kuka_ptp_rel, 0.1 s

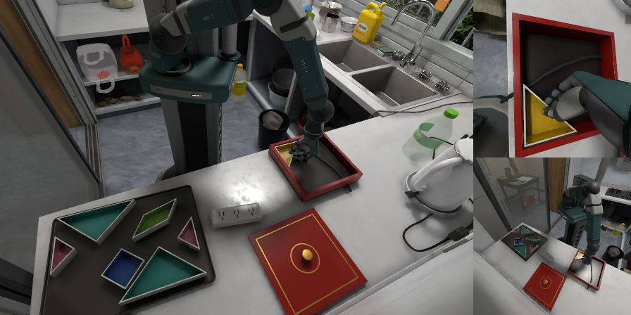R joints -78 57 93 31 0, 147 476 798, -12 -59 -80, 17 78 -60, 5, tips 15 35 125, 21 56 125, 4 56 125. Torso joints 680. Base. Camera 809 308 1494, -65 -6 -76, -15 99 5

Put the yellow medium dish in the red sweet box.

GRIP(11.9)
SET_thumb({thumb_x 0.0, thumb_y -2.1, thumb_z 0.1})
SET_index({index_x 0.0, index_y 2.9, index_z 0.5})
SET_middle({middle_x 0.0, middle_y 2.8, middle_z 0.3})
